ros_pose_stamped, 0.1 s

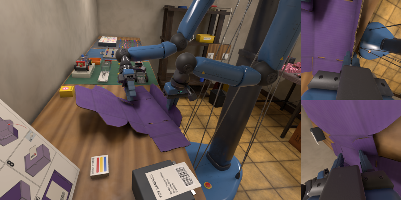R 545 -51 57, 0 75 -67, 0 -67 -75, 49. L 399 67 50, 1 -26 -97, -100 0 -2, 7. Base. Camera 752 642 441, -35 -80 -48, -93 37 7
right_pose: {position: {x: 0.5451, y: -0.0509, z: 0.0573}, orientation: {x: -0.913, y: 0.001, z: 0.000, w: 0.408}}
right_gripper: {position: 0.0492}
left_pose: {position: {x: 0.3988, y: 0.0670, z: 0.0497}, orientation: {x: 0.699, y: -0.703, z: 0.097, w: 0.087}}
left_gripper: {position: 0.0073}
base: {forward: 0.0000, left: 0.0000, turn_left: 0.000}

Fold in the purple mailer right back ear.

right_pose: {position: {x: 0.5355, y: -0.0546, z: 0.0760}, orientation: {x: -0.913, y: -0.005, z: -0.015, w: 0.408}}
left_pose: {position: {x: 0.3981, y: 0.0670, z: 0.0435}, orientation: {x: 0.700, y: -0.702, z: 0.093, w: 0.093}}
left_gripper: {position: 0.0003}
